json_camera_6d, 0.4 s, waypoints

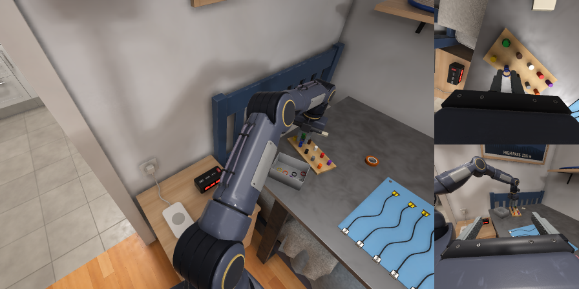R 417 270 336, -24 -66 72, 96 -29 6, 110. L 342 -21 887, 2 68 73, 84 38 -38, 18. Camera 698, -2 -68 -73
{"right": {"position": [0.417, 0.270, 0.336], "rotation": [-0.167, -0.699, -0.696, 0.956, -0.287, 0.059], "gripper": 0.110}, "left": {"position": [0.342, -0.021, 0.887], "rotation": [0.541, -0.622, 0.567, 0.841, 0.385, -0.380], "gripper": 0.018}}

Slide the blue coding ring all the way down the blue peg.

{"right": {"position": [0.417, 0.270, 0.336], "rotation": [-0.168, -0.698, -0.696, 0.956, -0.288, 0.058], "gripper": 0.110}, "left": {"position": [0.342, -0.014, 0.893], "rotation": [0.541, -0.620, 0.568, 0.841, 0.385, -0.380], "gripper": 0.012}}
